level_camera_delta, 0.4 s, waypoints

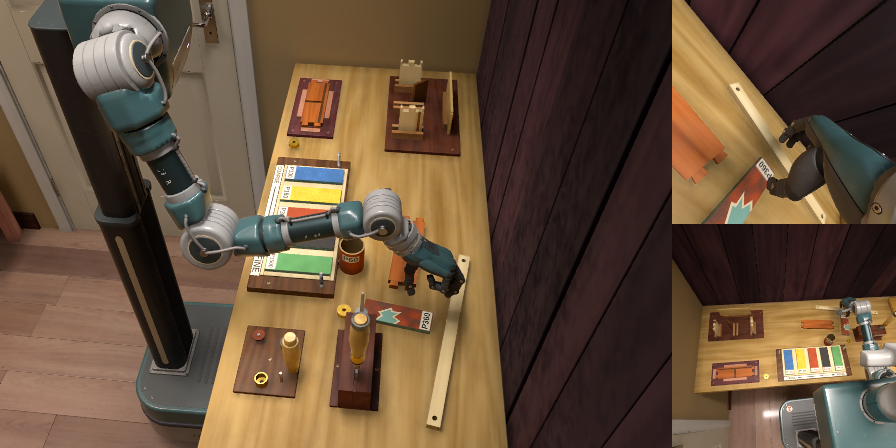R 187 1009 751, 0 98 -19, 100 1 4, 56, tips 15 11 124, 24 82 125, 6 82 125, -10 40 66, -21 39 59. Base. Camera 1094, 0 74 68, 100 0 0

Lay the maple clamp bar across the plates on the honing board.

R540533450507533498501t500500500i500500500m500501500r500501500l499500500 B500500500
